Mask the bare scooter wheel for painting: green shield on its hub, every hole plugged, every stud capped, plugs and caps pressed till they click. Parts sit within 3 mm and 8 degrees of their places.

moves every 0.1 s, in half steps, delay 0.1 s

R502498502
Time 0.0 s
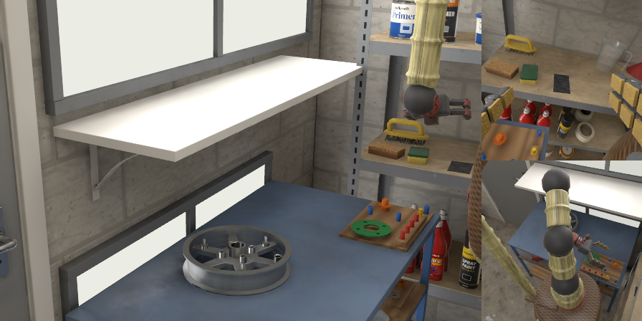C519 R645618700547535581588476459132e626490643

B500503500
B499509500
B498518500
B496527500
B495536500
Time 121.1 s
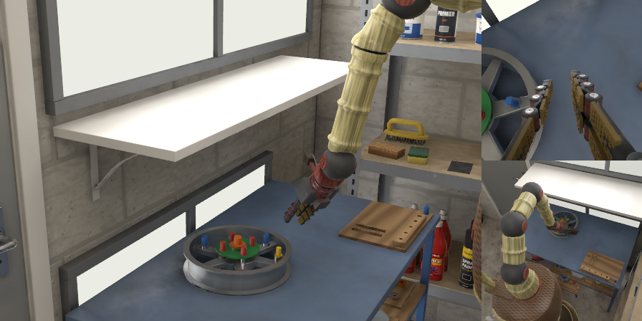C519 R544680660472575559591500542028e591527608

R603498557500510498500
R603498557500512498500
R601498559500512500500
R601500559500512500500
R603502557500514498500
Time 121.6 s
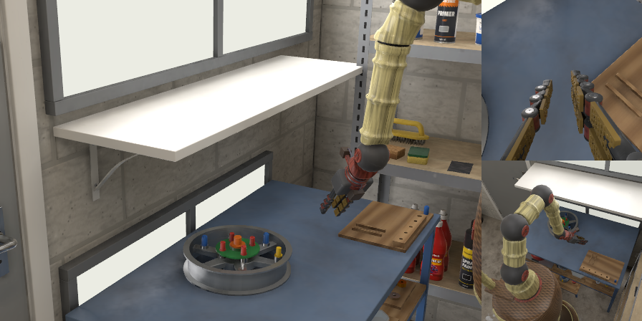C519 R573680676478576561594501533028e605524624

R603502557502516500500
R603502557502516500500
R603502557500516498500
R601502557500516498500
R601504557502516500500
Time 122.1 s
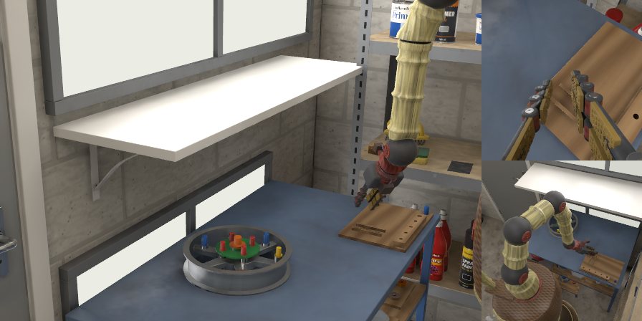C519 R600681692487577563598500520028e619524638

R603504555502516500500
R603504555500518500500
R601506555500518498500
R601508555502518498500
R600508553502516498500
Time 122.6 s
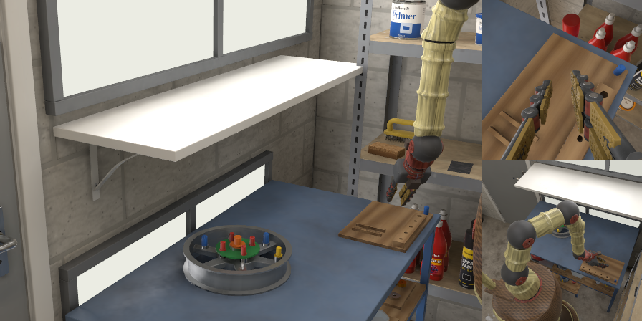C519 R626684707497577564600500505028e635527652

R598508554502516500500
R590510549500516500500
R577512540500514500500
R553512528502510498500
R534512514502506498500
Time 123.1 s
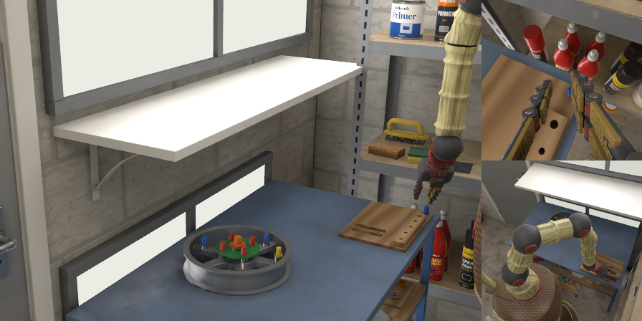C519 R647687719504577564600501493028e648530660

R515508504
Re495502529
R500496498500500500500
hold
hold
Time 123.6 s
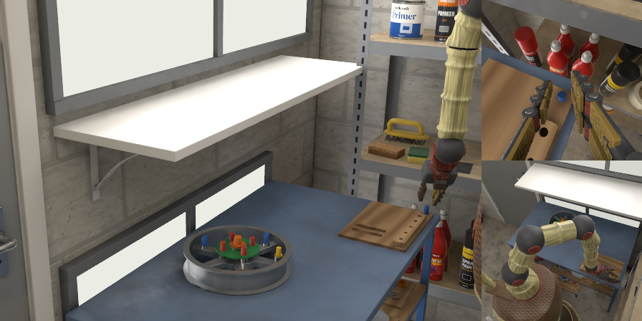C519 R649689720505577564600500492028e650532663

hold
hold
R500496496
hold
R500496496
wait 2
